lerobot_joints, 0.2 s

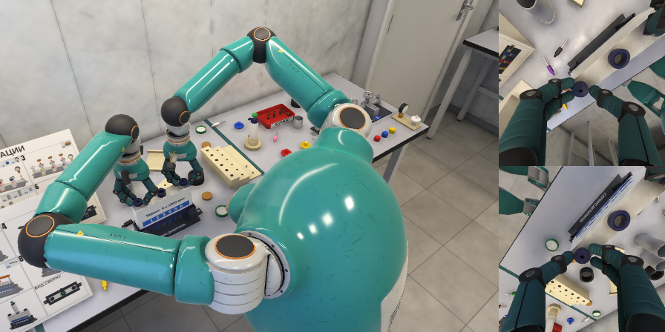R joints 115 44 -96 107 106 -70 56, 402 -34 172, 0 0 -100, 90 44 0, 22, tips 0 -20 146, 12 18 146, -12 20 147. L joints 90 48 -66 102 -89 94 -81, 449 95 173, 0 1 -100, -90 -44 0, 21, tips 0 19 145, 12 -18 146, -12 -19 147. Torso joints 474. Base. Camera -146 509 924, 38 -63 -67, -84 -55 4
{"right_j1.pos": 115.4, "right_j2.pos": 44.0, "right_j3.pos": -95.8, "right_j4.pos": 107.2, "right_j5.pos": 105.7, "right_j6.pos": -70.3, "right_j7.pos": 55.8, "right_grip.pos": 18, "right_thumb_x.pos": 0.0, "right_thumb_y.pos": -20.5, "right_thumb_z.pos": 145.7, "right_index_x.pos": 11.5, "right_index_y.pos": 17.6, "right_index_z.pos": 146.2, "right_middle_x.pos": -11.5, "right_middle_y.pos": 19.9, "right_middle_z.pos": 147.1, "left_j1.pos": 90.4, "left_j2.pos": 47.9, "left_j3.pos": -66.4, "left_j4.pos": 101.8, "left_j5.pos": -89.4, "left_j6.pos": 94.1, "left_j7.pos": -80.9, "left_grip.pos": 16, "left_thumb_x.pos": 0.0, "left_thumb_y.pos": 19.4, "left_thumb_z.pos": 145.0, "left_index_x.pos": 11.5, "left_index_y.pos": -18.3, "left_index_z.pos": 146.4, "left_middle_x.pos": -11.5, "left_middle_y.pos": -18.6, "left_middle_z.pos": 146.5, "t1.pos": 474.3, "forward.pos": 0.0, "left.pos": 0.0, "turn_left.pos": 0.0}

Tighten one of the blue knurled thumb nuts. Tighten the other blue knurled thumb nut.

{"right_j1.pos": 113.7, "right_j2.pos": 44.2, "right_j3.pos": -93.7, "right_j4.pos": 107.0, "right_j5.pos": 104.6, "right_j6.pos": -72.0, "right_j7.pos": 30.5, "right_grip.pos": 20, "right_thumb_x.pos": 0.0, "right_thumb_y.pos": -21.5, "right_thumb_z.pos": 145.6, "right_index_x.pos": 11.5, "right_index_y.pos": 19.6, "right_index_z.pos": 146.2, "right_middle_x.pos": -11.5, "right_middle_y.pos": 20.5, "right_middle_z.pos": 147.1, "left_j1.pos": 90.7, "left_j2.pos": 48.1, "left_j3.pos": -66.8, "left_j4.pos": 101.6, "left_j5.pos": -89.1, "left_j6.pos": 93.7, "left_j7.pos": -55.7, "left_grip.pos": 18, "left_thumb_x.pos": 0.0, "left_thumb_y.pos": 20.0, "left_thumb_z.pos": 145.0, "left_index_x.pos": 11.5, "left_index_y.pos": -19.0, "left_index_z.pos": 146.4, "left_middle_x.pos": -11.5, "left_middle_y.pos": -18.8, "left_middle_z.pos": 146.4, "t1.pos": 474.3, "forward.pos": 0.0, "left.pos": 0.1, "turn_left.pos": 0.0}
